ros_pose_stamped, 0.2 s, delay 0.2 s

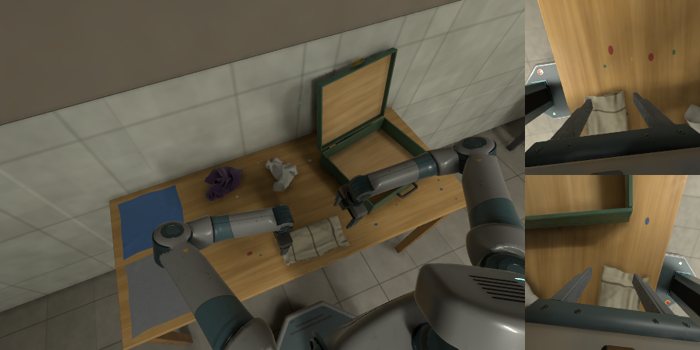R 488 -223 81, 7 0 -100, -100 1 -7, 96. L 487 74 81, 6 0 -100, 100 0 6, 96. Base. Camera 139 231 1168, 52 -16 -84, -36 -93 -4
right_pose: {position: {x: 0.4875, y: -0.2230, z: 0.0814}, orientation: {x: -0.705, y: 0.708, z: -0.026, w: 0.026}}
right_gripper: {position: 0.0959}
left_pose: {position: {x: 0.4866, y: 0.0738, z: 0.0814}, orientation: {x: 0.707, y: 0.706, z: 0.023, w: 0.022}}
left_gripper: {position: 0.0957}
base: {forward: 0.0000, left: 0.0000, turn_left: 0.000}

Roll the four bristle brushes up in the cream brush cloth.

right_pose: {position: {x: 0.4916, y: -0.2197, z: 0.0621}, orientation: {x: -0.705, y: 0.709, z: -0.011, w: 0.015}}
right_gripper: {position: 0.0917}
left_pose: {position: {x: 0.4909, y: 0.0709, z: 0.0618}, orientation: {x: 0.708, y: 0.706, z: 0.011, w: 0.008}}
left_gripper: {position: 0.0931}
base: {forward: -0.0001, left: 0.0000, turn_left: 0.000}
